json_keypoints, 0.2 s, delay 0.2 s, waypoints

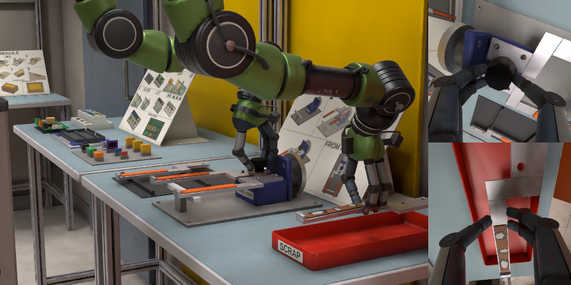R 574 -210 80, 3 -4 -100, -6 -100 4, 20, tips 0 -19 144, 12 18 146, -12 18 146. L 566 137 101, 24 4 -97, -95 -17 -25, 35, tips 0 27 144, 12 -26 146, -12 -25 146. Base. Camera -312 -1164 439, 50 85 -18, 86 -51 -1
{"right": {"points": [570.4, -205.2, 199.6, 575.0, -190.1, 79.0, 572.5, -229.8, 80.5], "thumb": [0.0, -19.2, 144.4], "index": [11.5, 17.6, 145.7], "middle": [-11.5, 17.7, 145.8]}, "left": {"points": [536.3, 132.0, 217.5, 539.2, 132.1, 94.4, 591.9, 141.3, 108.0], "thumb": [0.0, 26.8, 144.3], "index": [11.5, -25.9, 145.9], "middle": [-11.5, -25.2, 145.9]}, "base": [0.0, 0.0, 0.000]}

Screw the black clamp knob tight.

{"right": {"points": [570.7, -205.3, 199.1, 574.7, -197.6, 78.8, 573.2, -222.7, 79.8], "thumb": [0.0, -7.1, 140.2], "index": [11.5, 5.1, 140.9], "middle": [-11.5, 5.2, 141.0]}, "left": {"points": [548.4, 161.9, 219.5, 554.5, 153.9, 98.2, 578.6, 122.9, 108.2], "thumb": [0.0, -1.2, 133.7], "index": [11.5, -4.6, 138.9], "middle": [-11.5, -4.0, 139.0]}, "base": [0.4, 0.5, 0.000]}
